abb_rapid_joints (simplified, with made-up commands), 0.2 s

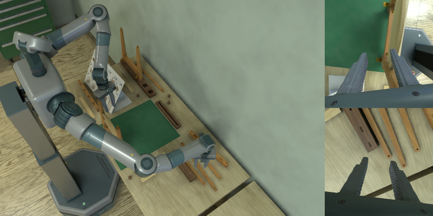R joints 51 61 -49 63 -109 86 -58, 600 -661 970, 0 0 -100, 81 -59 0, 46. L joints 108 1 -117 133 -104 50 -120, 336 -80 1077, 0 -20 -98, -96 -26 5, 48. Torso joints 874. Base. Camera 5 -1095 2448, 35 49 -80, 83 -56 2
T_ROB_R: MoveAbsJ [51.0,60.9,-48.9,62.6,-108.6,86.5,-58.3], v10, fine, tool0;
T_ROB_R: g_MoveTo 45.6;
T_ROB_L: MoveAbsJ [108.4,1.0,-116.9,132.8,-103.8,49.8,-120.2], v10, fine, tool0;
T_ROB_L: g_MoveTo 48.5;
Set_torso [874.2];
Set_base [0.0,0.0,0.0];

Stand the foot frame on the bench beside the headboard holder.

T_ROB_R: MoveAbsJ [50.9,61.0,-48.9,62.8,-108.5,86.4,-58.2], v10, fine, tool0;
T_ROB_L: MoveAbsJ [108.5,8.6,-118.9,133.3,-102.3,49.9,-115.9], v200, fine, tool0;
Set_base [-0.1,0.2,0.0];
